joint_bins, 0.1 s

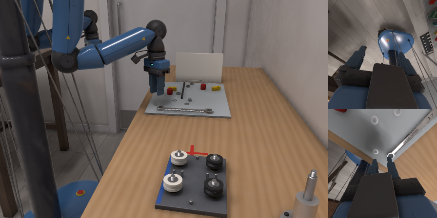R joints 16 -18 128 -1 -110 -24, 305 -283 77, 0 -1 -100, 14 -99 1, 29. L joints 10 -24 134 0 -111 -10, 275 251 87, 0 0 -100, 0 -100 0, 94. Torso joints 777. Base. Camera -268 -1132 427, 54 75 -38, 81 -58 0

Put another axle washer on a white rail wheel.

121 127 125 128 132 135 78 129 128 128 128 128 127 255 128 128 128 128
